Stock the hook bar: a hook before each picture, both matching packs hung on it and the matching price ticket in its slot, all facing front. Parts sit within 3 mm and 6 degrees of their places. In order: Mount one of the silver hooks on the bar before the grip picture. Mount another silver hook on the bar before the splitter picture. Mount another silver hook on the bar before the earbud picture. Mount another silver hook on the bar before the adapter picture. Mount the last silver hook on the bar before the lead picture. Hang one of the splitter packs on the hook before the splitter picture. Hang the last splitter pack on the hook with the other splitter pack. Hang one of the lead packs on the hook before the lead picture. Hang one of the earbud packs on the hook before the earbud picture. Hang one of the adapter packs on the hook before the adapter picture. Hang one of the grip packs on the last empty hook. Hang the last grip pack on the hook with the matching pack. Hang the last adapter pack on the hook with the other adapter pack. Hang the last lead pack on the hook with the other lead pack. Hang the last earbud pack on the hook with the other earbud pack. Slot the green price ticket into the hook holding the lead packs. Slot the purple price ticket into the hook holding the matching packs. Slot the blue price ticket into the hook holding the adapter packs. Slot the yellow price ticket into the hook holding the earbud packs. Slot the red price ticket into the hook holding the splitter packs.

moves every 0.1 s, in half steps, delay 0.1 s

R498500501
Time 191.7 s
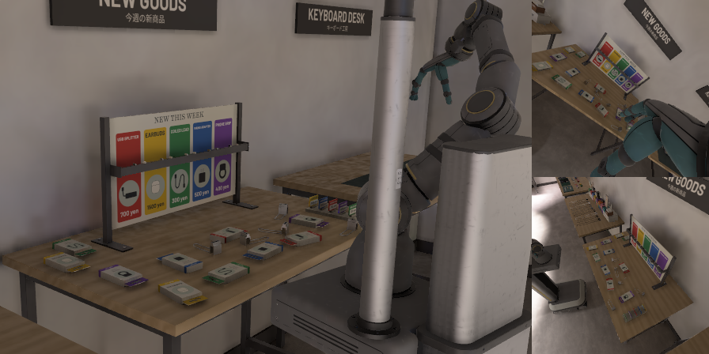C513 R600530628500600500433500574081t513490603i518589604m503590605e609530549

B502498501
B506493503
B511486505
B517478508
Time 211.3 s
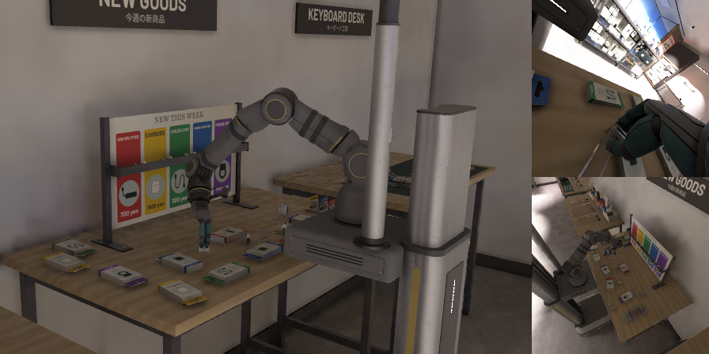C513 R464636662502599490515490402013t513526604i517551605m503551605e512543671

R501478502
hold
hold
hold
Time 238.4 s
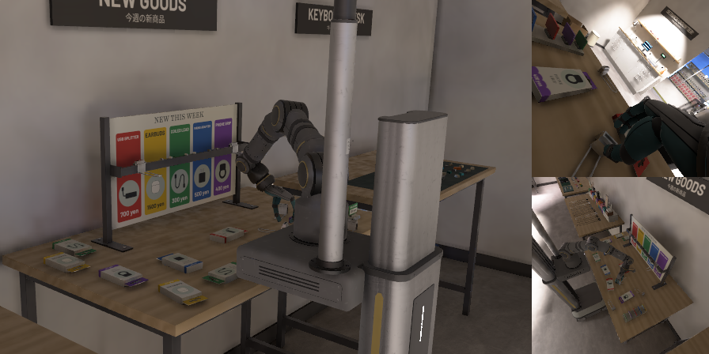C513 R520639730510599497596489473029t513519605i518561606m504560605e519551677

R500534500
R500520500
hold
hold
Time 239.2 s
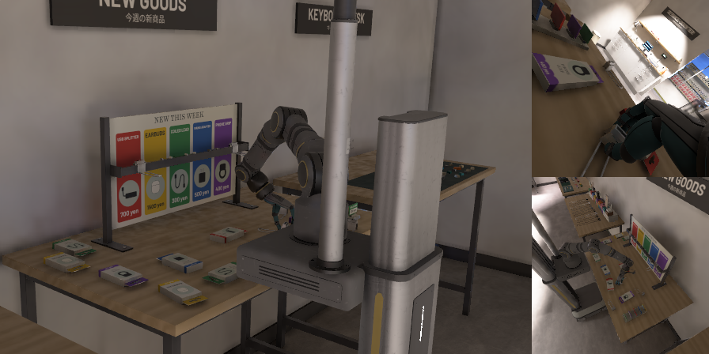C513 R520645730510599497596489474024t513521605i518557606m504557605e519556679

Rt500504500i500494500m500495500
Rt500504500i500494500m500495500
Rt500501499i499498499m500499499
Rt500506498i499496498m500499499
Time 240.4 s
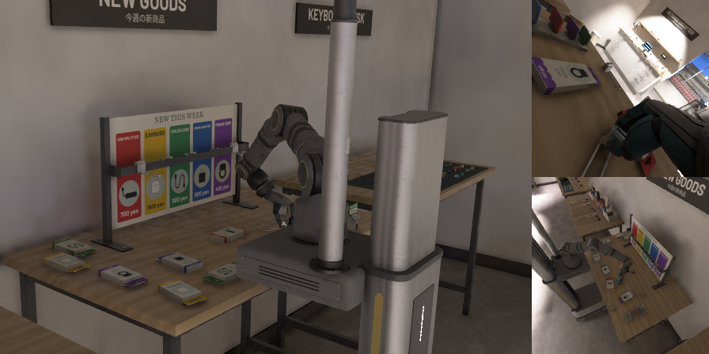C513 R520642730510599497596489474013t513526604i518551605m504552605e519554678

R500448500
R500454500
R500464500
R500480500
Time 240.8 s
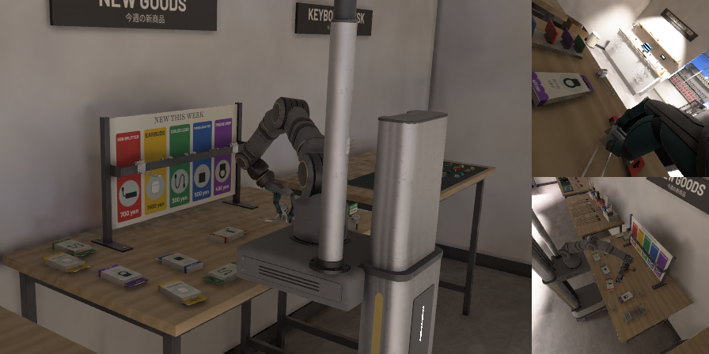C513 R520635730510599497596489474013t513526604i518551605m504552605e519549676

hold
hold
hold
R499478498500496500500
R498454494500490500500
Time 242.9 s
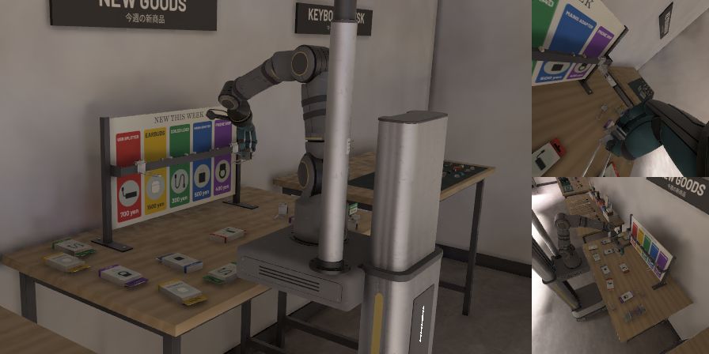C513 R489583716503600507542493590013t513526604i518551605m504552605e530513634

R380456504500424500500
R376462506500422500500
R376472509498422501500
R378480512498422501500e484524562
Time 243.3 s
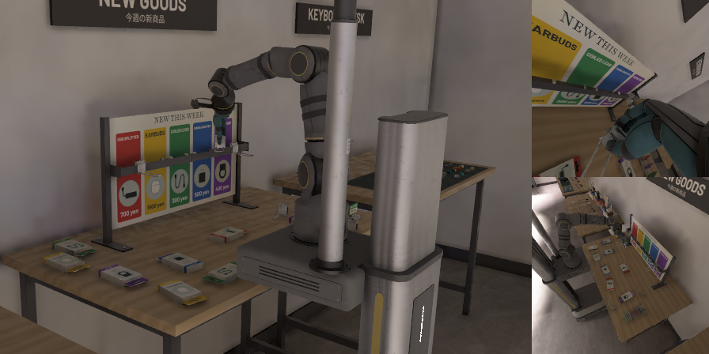C513 R469575716500600508499492600013t513526604i518551605m504552605e528514636

R382490517498422501500
R386500519501424502500
R390516521501426502500
R395532520500432500500
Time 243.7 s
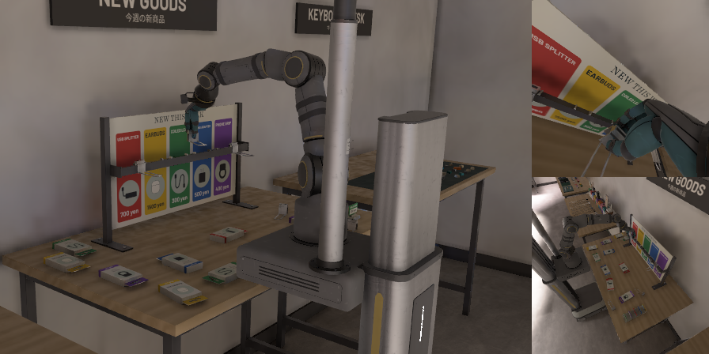C513 R445571718497600506450493586013t513526604i518551605m504552605e525519648

R413546518498446501500
R435556514498462501500t502513496m500497499
R462556509498478501500
R481548505500488500500
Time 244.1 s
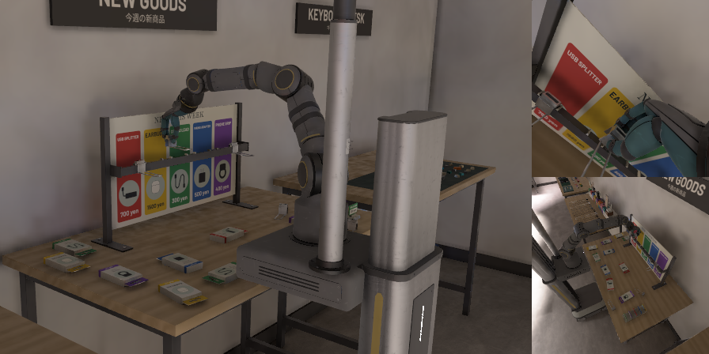C513 R430578721495600504424493564013t513526604i518551605m504552605e519529661

R491532502
hold
hold
hold
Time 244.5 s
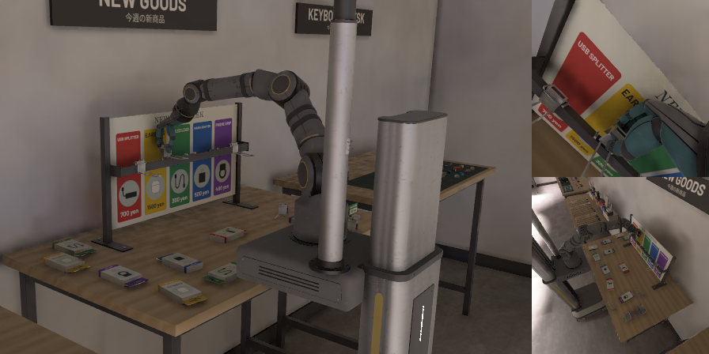C513 R427584722495600504420493560013t513526604i518551605m503552605e518532664

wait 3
R502502499
R502506499499500498500
R502510499
R500514500
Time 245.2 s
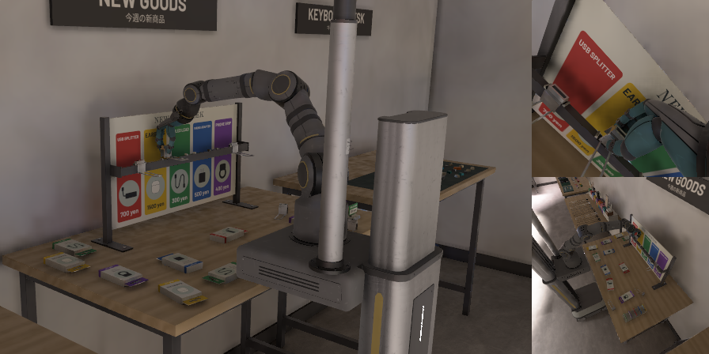C513 R427585722495600504421493560013t513526604i518551605m503552605e518532664

R500518500
R500522500
R500524500
R500524500
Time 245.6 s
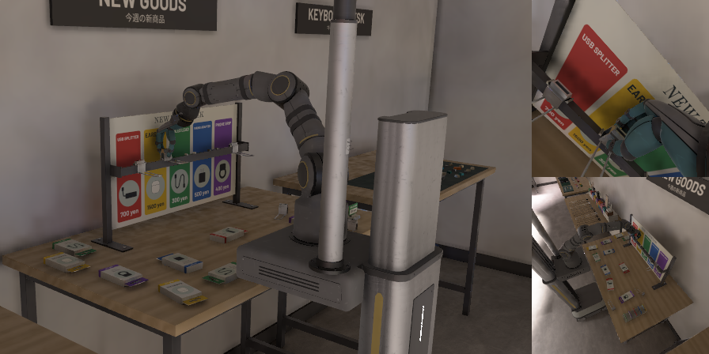C513 R427587722495600504420494560013t513526604i518551605m503552605e517533664

R501522502
R501518502
R501512502
hold
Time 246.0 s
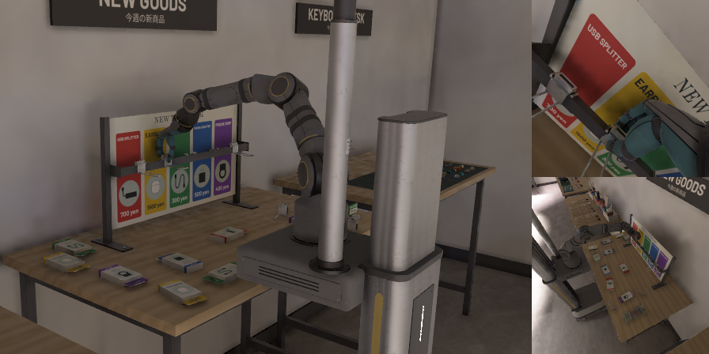C513 R427592722495600504420494560013t513526604i518551605m503552605e517533664

R500502500
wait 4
Rt501507498i499496499m500499500
Rt500499500i500499500m500499500
Ri500501500m500501500
Rt500499500i500502500m500502500
Rt500498500i500502500m500503500
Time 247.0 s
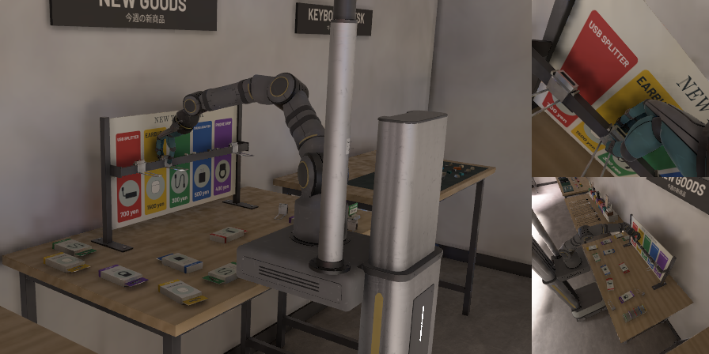C513 R427592722495600504420494560016t513524604i518552605m503553605e517534665

Ri500502500
hold
Ri500502500
hold
hold
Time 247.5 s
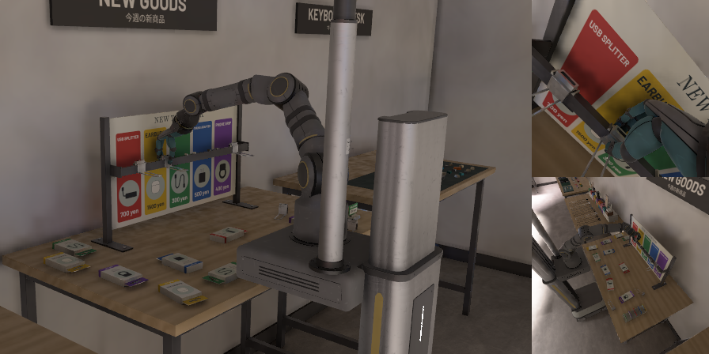C513 R427592722495600504420494560020t512523604i518555605m503556605e517534665

R502482499
R506464498
R523444497502504499500
R548438494502510499500t500498500i500502500m500503500e538460474
R588454491503520498500t500496500i500504500m500505500
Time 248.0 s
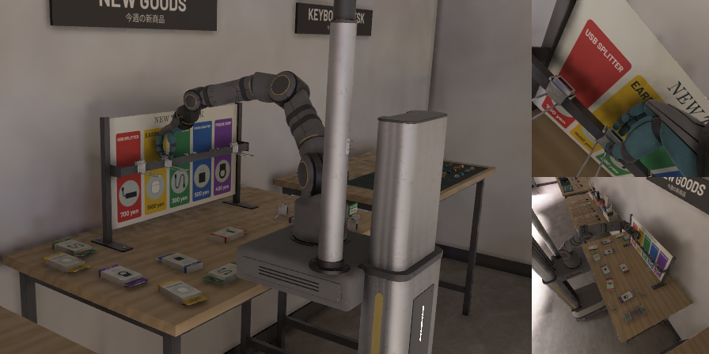C513 R428588721495600504421494561021t512523604i518556605m503556605e518532663

R626480490506530495500m500504500
R650506492508538494500
R658522496508542494500
R660532499506542495500
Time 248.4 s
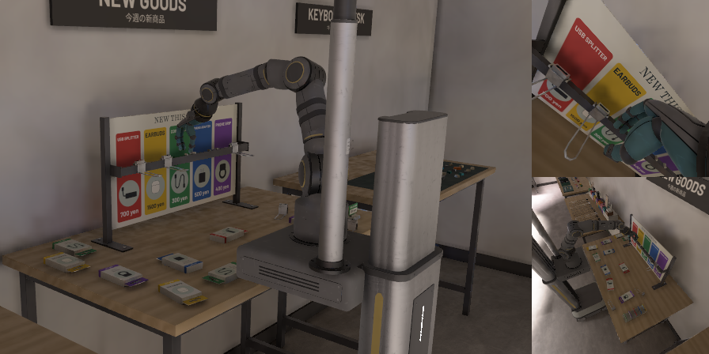C513 R446583720498600508430493571028t512519604i518560605m503560605e528521653

R660538502506542495500
R659540504505540494500
R657542509505538494500
R655542513504536495500
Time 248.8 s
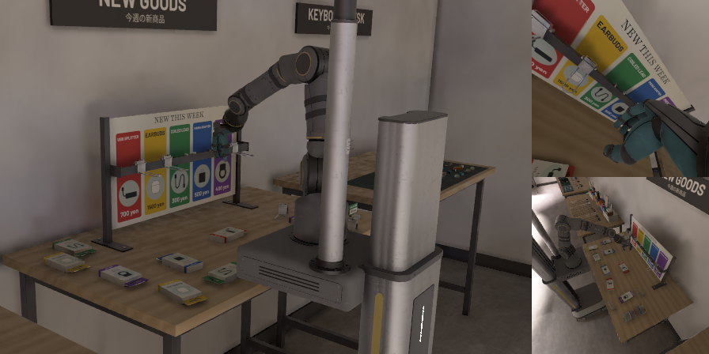C513 R473589720503599512449491586029t512519604i518560605m503560605e533513637

R655544515504536495500
R655544518504536495500
R653546519502536493500
R651546523502536493500
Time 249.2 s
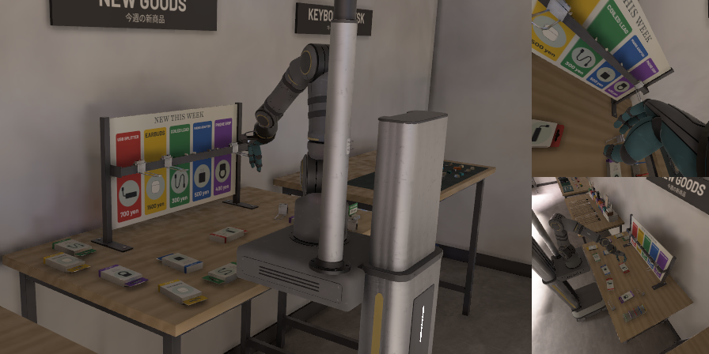C513 R500596722508599513468490594029t512519604i518560605m503560605e535512631

R651546526502536493500
R649548530502538493500
R648548536501538494500
R644550541501540494500e526518563
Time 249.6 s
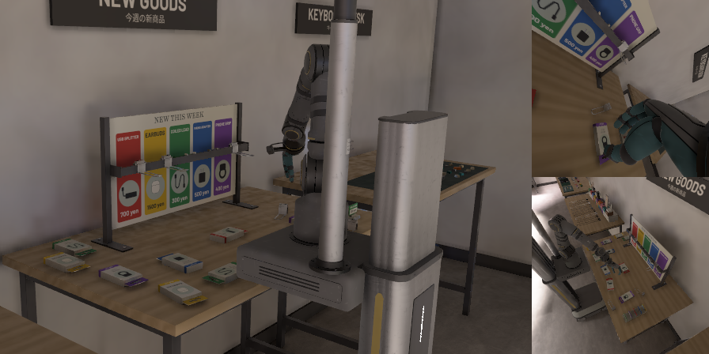C513 R526604726514598512489489599029t512519604i518560605m503560605e537512634

R645550548500544493500
R641554553501548492500
R638558559500550490500
R627566564498550491500
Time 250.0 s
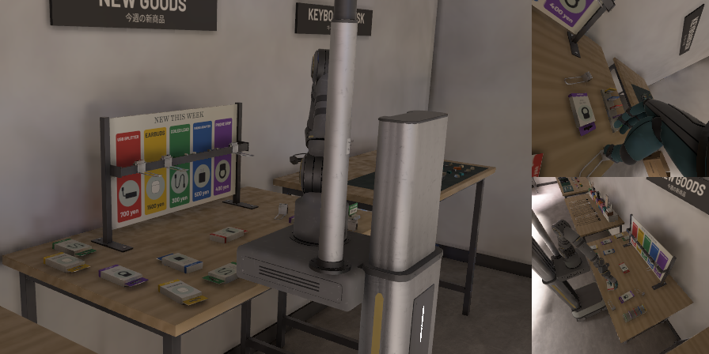C513 R548612732519598508510490599029t512519604i518560605m503560605e542516646

R615574568497548492500
R588580559498538494500
R558580546498526494500
R530568530
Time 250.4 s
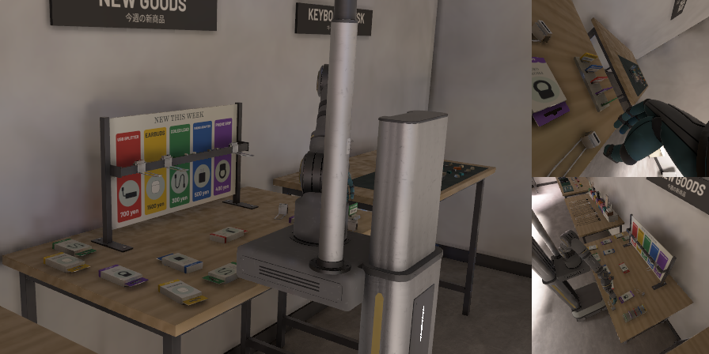C513 R571625743525597499539491591029t512519604i518560605m503560605e547527662

R512554516
R503532508
hold
hold
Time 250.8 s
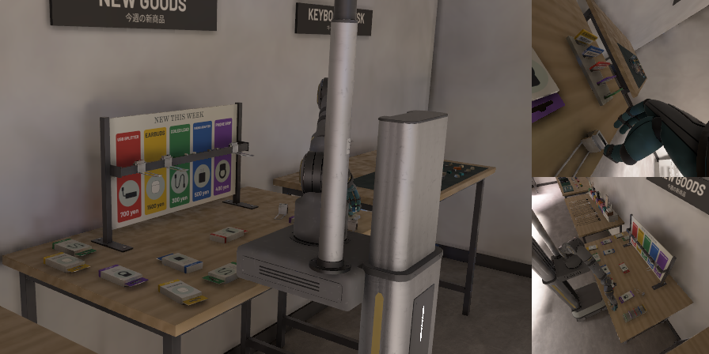C513 R576635747526596497544490589029t512519604i518560605m503560605e548535670

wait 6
R497500500
hold
hold
hold
R499510498
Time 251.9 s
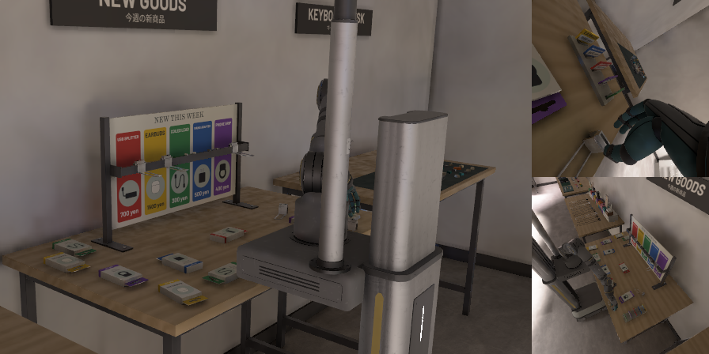C513 R575636747526596498544490589029t512519604i518560605m503560605e548535670

R499520498
R497536500
R498544501
R498544501e509528518
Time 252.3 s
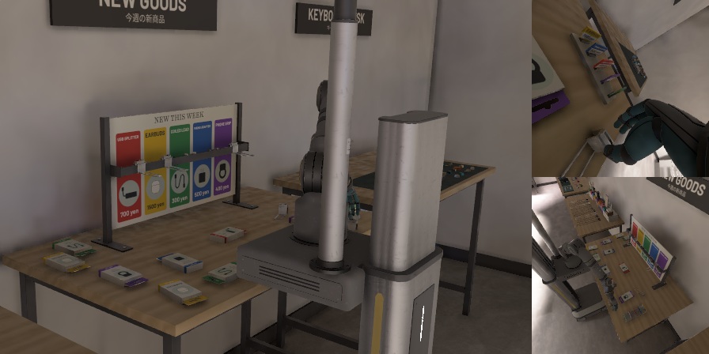C513 R575639747526596498544490589029t512519604i518560605m503560605e548537671

R500536500
hold
hold
hold
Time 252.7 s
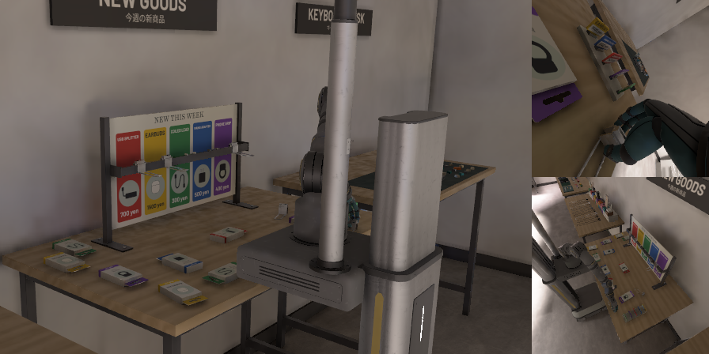C513 R575645747526596498544490589029t512519604i518560605m503560605e549541674

Rt500503500i500497500m500497500
Rt500506500i500494500m500495500
Rm500495500
Rt500505500i500494500m500495500
Rt500504500i500494500m500495500
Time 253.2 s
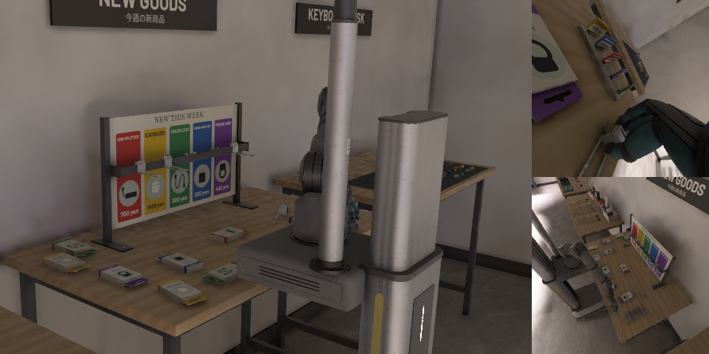C513 R575645747526596498544490589020t512523604i518555606m503556605e549541674

Rt500504500i500494500m500495500
Rt500499500i500500499m500497500
Rt501506498i499496498m500499499
Rt501511497i499494498m500498499
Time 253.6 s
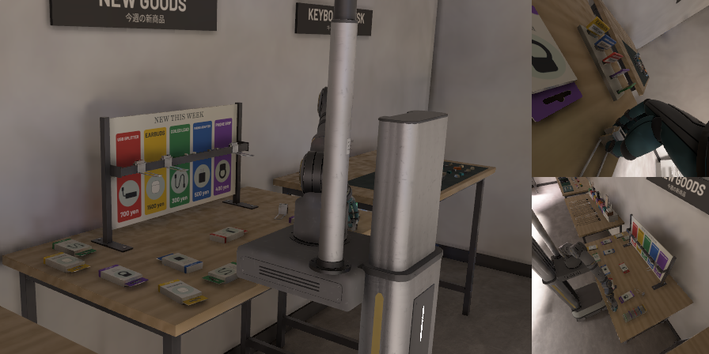C513 R575645747526596498544490589015t512524605i518552606m503552606e549541674

Rt502514495i499491497m500497498
Rt501513496
R498492501m500496498
R498484501
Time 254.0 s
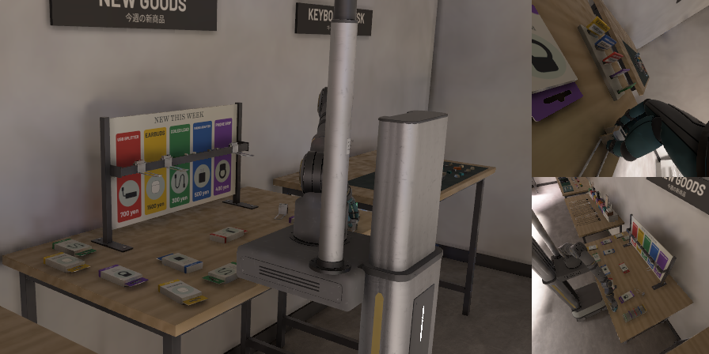C513 R575645747526596498544490589013t512526604i517551605m503552605e549541674

R499472498
R499462498
R500452500
R500448500
